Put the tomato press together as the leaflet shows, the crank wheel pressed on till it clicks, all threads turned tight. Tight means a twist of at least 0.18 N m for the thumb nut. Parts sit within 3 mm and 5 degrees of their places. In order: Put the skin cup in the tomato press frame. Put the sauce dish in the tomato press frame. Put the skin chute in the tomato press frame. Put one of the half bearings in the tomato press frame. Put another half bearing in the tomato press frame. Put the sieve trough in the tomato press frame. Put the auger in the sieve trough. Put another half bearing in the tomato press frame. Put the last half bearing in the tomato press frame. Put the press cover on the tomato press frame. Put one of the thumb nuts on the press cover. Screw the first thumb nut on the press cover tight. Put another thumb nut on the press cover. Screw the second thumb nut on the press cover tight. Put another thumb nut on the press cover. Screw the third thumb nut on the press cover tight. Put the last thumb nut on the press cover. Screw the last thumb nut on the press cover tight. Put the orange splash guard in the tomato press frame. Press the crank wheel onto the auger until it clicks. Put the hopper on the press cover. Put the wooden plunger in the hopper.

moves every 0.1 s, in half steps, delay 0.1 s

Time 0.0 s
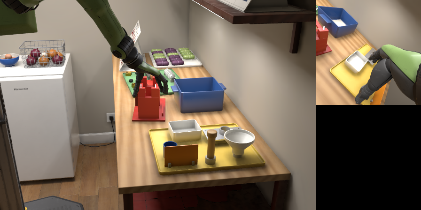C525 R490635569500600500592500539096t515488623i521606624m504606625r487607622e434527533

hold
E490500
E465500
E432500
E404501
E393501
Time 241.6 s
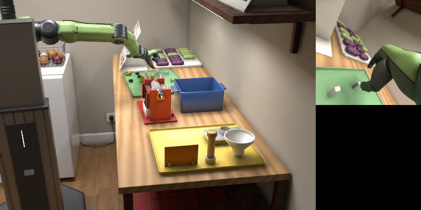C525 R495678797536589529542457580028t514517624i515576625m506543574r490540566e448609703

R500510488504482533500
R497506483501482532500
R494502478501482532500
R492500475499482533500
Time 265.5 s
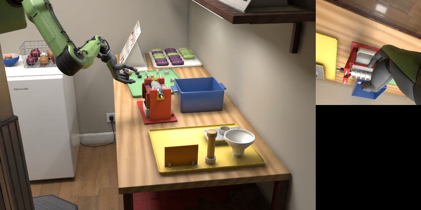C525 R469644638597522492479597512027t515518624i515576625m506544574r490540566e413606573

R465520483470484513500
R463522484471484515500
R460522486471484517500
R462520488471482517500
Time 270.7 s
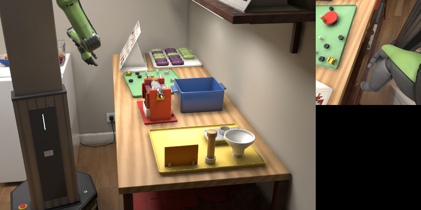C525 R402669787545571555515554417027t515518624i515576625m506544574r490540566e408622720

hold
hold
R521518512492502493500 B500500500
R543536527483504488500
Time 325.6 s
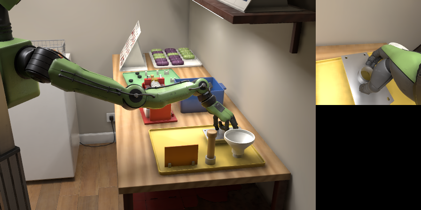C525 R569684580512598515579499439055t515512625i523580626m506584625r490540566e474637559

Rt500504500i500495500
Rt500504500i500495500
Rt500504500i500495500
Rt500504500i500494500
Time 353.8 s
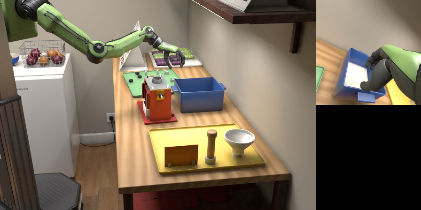C525 R518644699519598491597480487044t515518624i524576625m506577625r490540566e427619662

R451458586500490520500
R449468586500488520500
R449488584500486520500
R467534566501486516500
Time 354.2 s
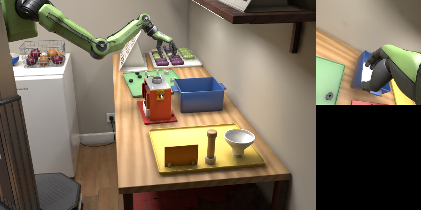C525 R509639715507599493600492494044t515518624i524576625m506577625r490540566e427619675

R485578543503490510500
R497606518
R500610504504498502500
R496608498504498500500
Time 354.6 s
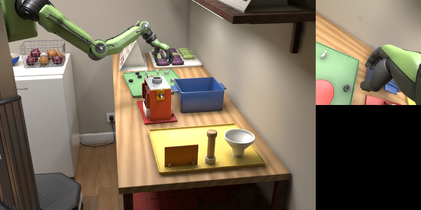C525 R507658720502600495600498499044t515518624i524576625m506577625r490540566e423624678

R490604495504498500500
R487590493504498500500
R489572493
R492542495502500500500
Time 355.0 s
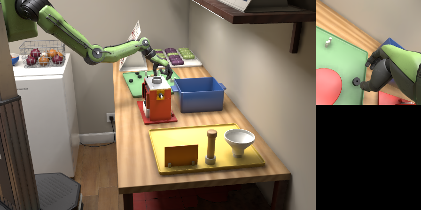C525 R504677719502600497600498500044t515518624i524576625m506577625r490540566e418629676

hold
hold
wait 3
R502498500
hold
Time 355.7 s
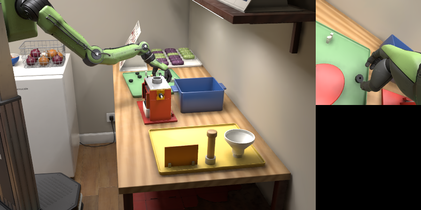C525 R504679719502600498600498500044t515518624i524576625m506577625r490540566e418629676

hold
R500500500
hold
R500502500
R500518500
R502534500502500502500
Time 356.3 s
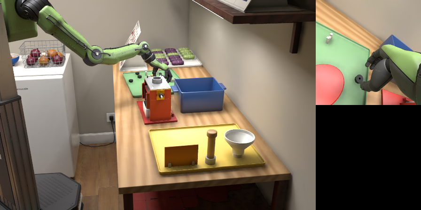C525 R504680719502600498600498500044t515518624i524576625m506577625r490540566e418629677

R500546500502498502500
R500548500502498502500
R500542500
R500528500502500500500
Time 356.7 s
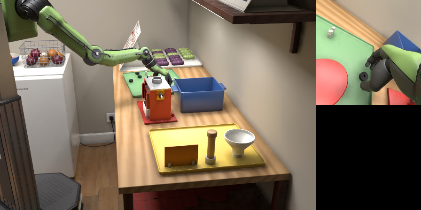C525 R504689719500600499600500501044t515518624i524576625m506577625r490540566e418629679

R500514500
hold
hold
hold
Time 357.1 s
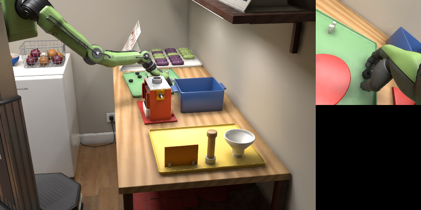C525 R505691719500600500600500501044t515518624i524576625m506577625r490540566e418628680

Rt500505500i500495500m500495500
hold
Rm500495500
Rt500504500i500496500m500495500
Ri500496500m500495500
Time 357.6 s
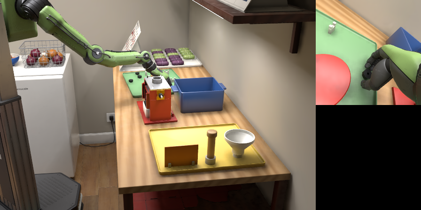C525 R505691719500600500600500501033t515523624i524571625m506571625r490540566e418629680

Rt500503500i500496500m500495500
Rt500503500i500496500m500494500
Rt500504500i500496500m500495500
Ri500496500m500494500
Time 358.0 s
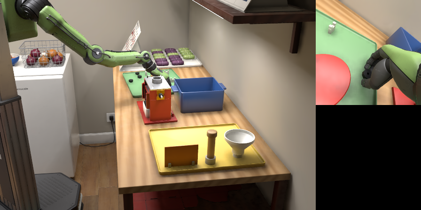C525 R505691719500600500600500501025t515526624i524566625m506565626r490540566e418629680

Rt500504500i500496500m500494500
Rt499499500i500496500m500499499
Ri500495500
R498500500500500500500i500495500m500501499
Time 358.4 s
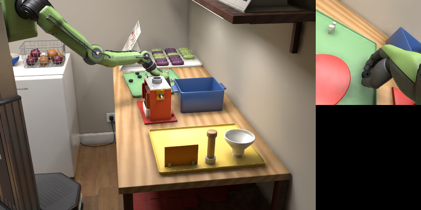C525 R505691719500600500600500501022t515525625i524562625m506562626r490540566e418629680

Rt500506499i500499499m500497499
Rt502513497i499498498m500494498r500500497
hold
R500494502i499496499r500500497
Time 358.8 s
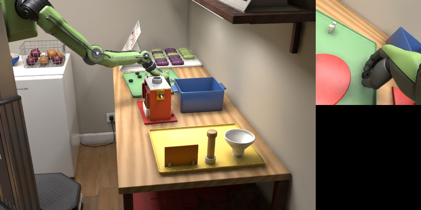C525 R504691719500600500600500501019t516527624i524561625m506562625r490541564e418629680

R502484502t501512498i499494499m499493498r500500497
R502472500498500498500t500514496i499493498m499492497r500500497
R500462500t500514497r500500497
R498466500498502498500t500514496r500500497
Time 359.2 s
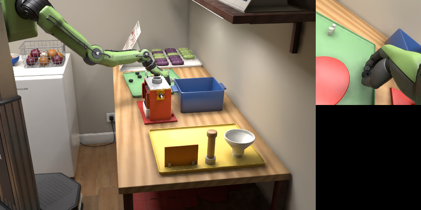C525 R505687719501600499600499501019t516528624i523561625m506561625r490541561e418629678

R498482500
Rr500501497
R500500500
hold
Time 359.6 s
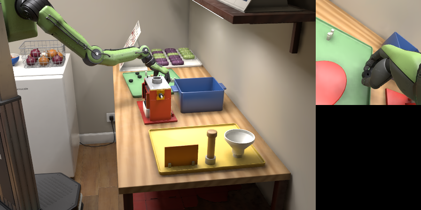C525 R504684719501600499600499501018t516528624i523560625m506561625r490542557e418629677

Rr500501499
hold
R500490500e500490502
R500476500e500474502
R500458502500500500500e500460500
R498448500e500456500
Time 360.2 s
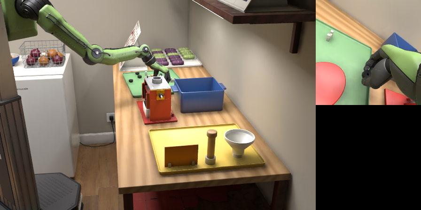C525 R505679719501600499600499501018t516528624i523560625m506561625r490542556e418624677

R498444500e500454498
R500450498e500454498
R500454500e500454500
R500458500e500454502
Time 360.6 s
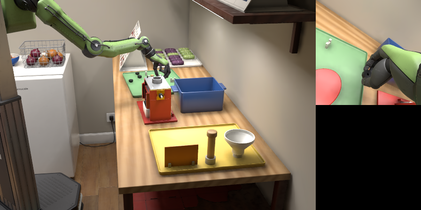C525 R504668719501600498600499500018t516528624i523560625m506561625r490542556e418615677

R500468502e500456504
R500484502e500474502
R498496500
hold
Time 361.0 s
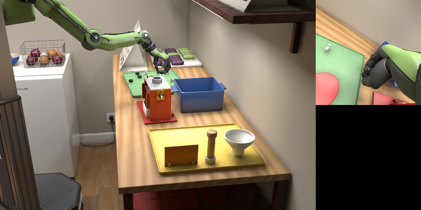C525 R504664719501600499600499501018t516528624i523560625m506561625r490542556e418609678

hold
Rt499514497r500501499
R500498498500502500500
R504492480500512504500
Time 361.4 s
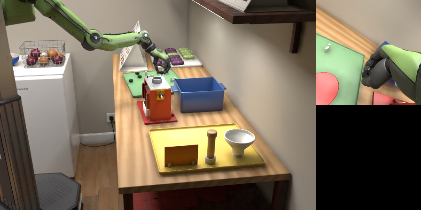C525 R504664719501600499600499500019t515527625i523560625m506561625r490543556e418609677

R505486460502526506500
R508480448502534506500
R506480444501536508500
R506478446500534506500
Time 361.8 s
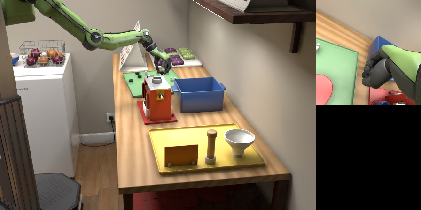C525 R506661710497600500598503482019t514527625i523560625m506561625r490543556e420607674

R504476448500534506500
R502476446500536504500
R500474448500536504500
R500474448500536502500
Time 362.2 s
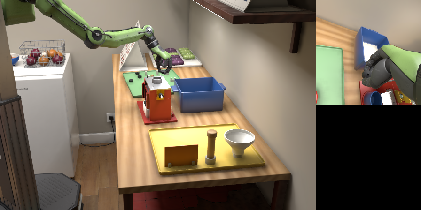C525 R506656699494600501590506457019t514527625i523560625m506561625r490543556e423604671

R500472448500536502500
R498472448498536502500t501514496i499495499
R496472452498534500500
R496470452498534498500
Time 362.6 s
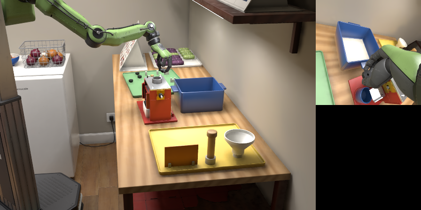C525 R506651689493600503576507435019t514527625i523560625m506562625r490543556e425602667

R494470451498536500500
R494470451496536500500
R492470453496534498500
R492468453496534496500
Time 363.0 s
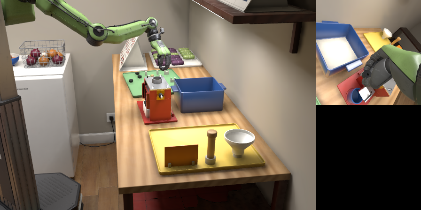C525 R505645679495600502557505418019t515528624i523561625m506562625r490543556e427599663

R490468453496536496500
R489468455496536496500
R489472459494534496500
R490502469496524498500
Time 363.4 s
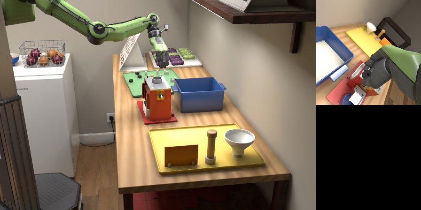C525 R503637668499600500531500405019t515528624i523561625m506562625r490543556e429596660

R493536483498512498500
R496538496
R498516500500500500500
R500502500
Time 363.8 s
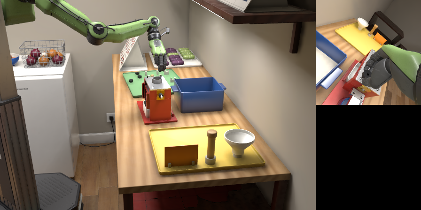C525 R503643666500600500526500403019t515528624i523561625m506562625r490543556e428597660

hold
hold
R500510498500496502500
R502520498498490502500m500491496
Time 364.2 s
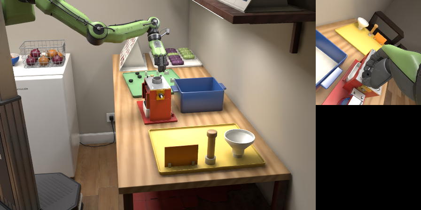C525 R503644666500600500527500404019t515528624i523561625m506562625r490543556e428597660

R500518498
hold
R500498500500500500500
hold
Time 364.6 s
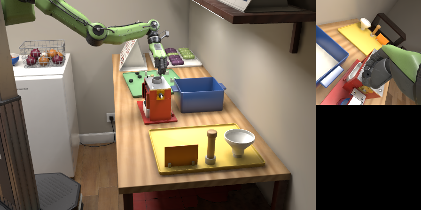C525 R503646666499600499530500405019t515527624i523560625m506561625r490543556e427598660

hold
R500502500
R500504500502502500500
R500504502
R500504502500500500500
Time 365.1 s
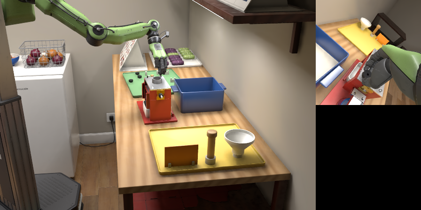C525 R503646666499600500529500404019t515527624i523560625m506561625r490543556e427598660

R500510502500496500500
R500514500500494500500
R500512500
hold
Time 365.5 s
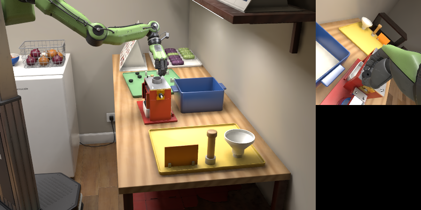C525 R503649666499600500532500405019t515527624i523560625m506561625r490543556e427599660

hold
Rt501512497i500496499m500493497
Rt500505499i500498499m500497499
Rt500499500i500501500m500501500
Rt500498500i500502500m500502500
Rt500497500i500503500m500503500
Rt500496500i500504500m500504500
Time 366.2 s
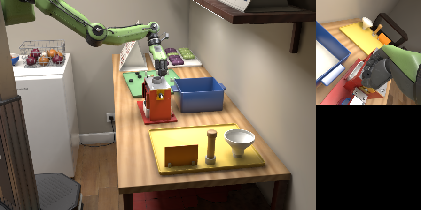C525 R503649666499600500532500405024t515524625i524563625m506564625r490543556e427599660

Rt500494500i500509500m500508500r500498504
Rt500497500i500508500r500499505
Rt500499500r500499506
Rr500499506
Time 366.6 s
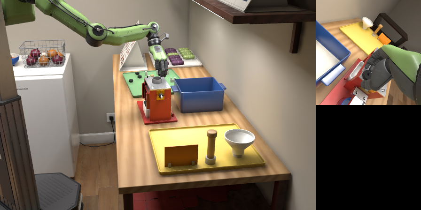C525 R503649666499600500532500405035t515521625i524571625m506571625r490542560e427599660

Rr500499505
Rr500499504
Rt500501500
hold
hold
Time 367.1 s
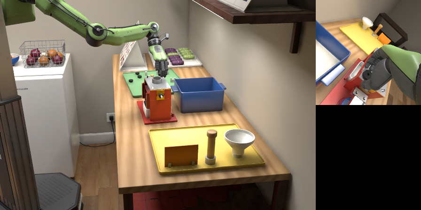C525 R503649666499600500532500405035t515522625i524571625m506572625r490541566e427599660

R500498500498486504500
R500498502494472506500
R500500502496478506500
R500500500498492502500
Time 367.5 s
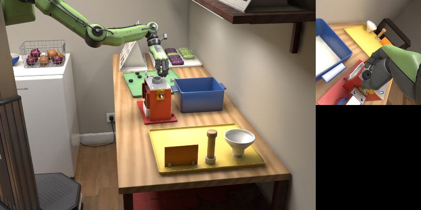C525 R503649666496600497544499410035t515522625i524571625m506572625r490541566e426600658

hold
hold
R506498521504498494500
R511496535509498491500
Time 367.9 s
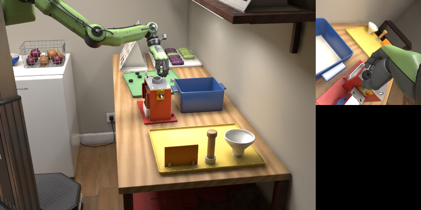C525 R504649667498600498545499411035t515522625i524571625m506572625r490541566e426600659

R502498524
R492500503500500502500
R484500495496502506500
R478500494496502506500m500496499
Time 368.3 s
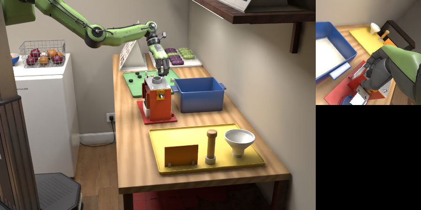C525 R503648669498600499545500411037t515522625i524571625m507575626r490541566e425600659

R478500494496502506500m500495499
R479500490494502506500m499494499
R479500492494502506500m499494499
R481500492
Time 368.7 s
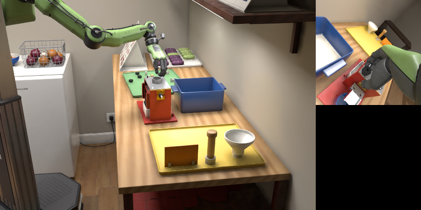C525 R499648667495600495544498410036t515522625i525576626m506570625r490541566e424601657

R500500480496502504500i499495500m500501500
R521500468498500504500
R530498480502500500500
R524500502504500496500i500500499
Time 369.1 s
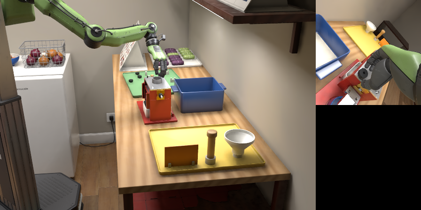C525 R502649663494600495544498410036t512520625i524570626m506571625r490541566e426599658

R523498510507498492500t502501500i500501500m500501500
R523498510507498492500
R510498525507498492500t504503499
R495500540507500492500t503504499
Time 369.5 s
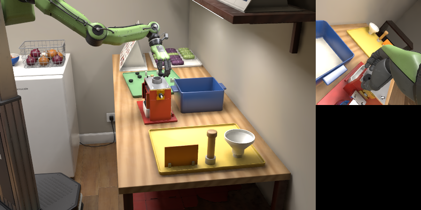C525 R506648667498600499545500411036t515521625i524572626m506572625r490541566e427598660

R484502529502500496500t501501500
R482500505498500502500
R480500494496500506500m500497500
R480500494496502506500t499500500m500495499
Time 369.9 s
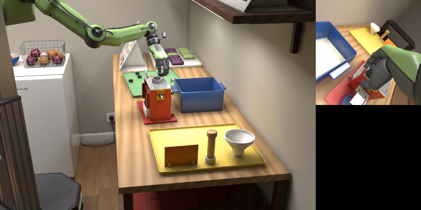C525 R503648669498600499545500411037t516522624i524572626m506576626r490541566e425600659

R480500494496502504500
R481500492494502506500m500494499
R479500492m500495499
R481500492496502506500i499497499m500496499
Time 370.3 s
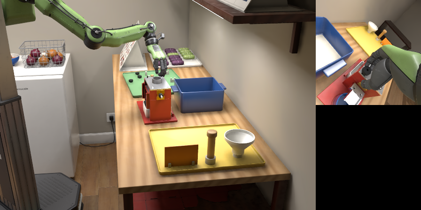C525 R499649667495600495544497410036t515522624i524576626m506570625r490541566e424601657

R500500478496502506500i499495499m499500500
R523498468m500502500
R530498480502500498500
R524500502504498494500i500501500
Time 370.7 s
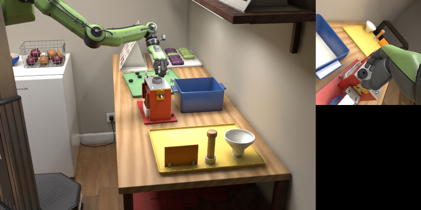C525 R502648663494600495544498410036t512520624i523571625m506571625r490541566e426599657

R523500510507498492500i500501500
R523500510507498492500t504503500
R512498527507500492500
R495500542507500492500t504504499
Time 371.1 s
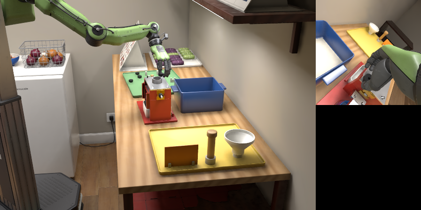C525 R506648668499600500545500411035t515522624i524572625m506572625r490541566e427599659

R484500529502500498500t501501500
R482500505498500502500t499500500
R480500494496500504500
R478500494496502506500m499495499
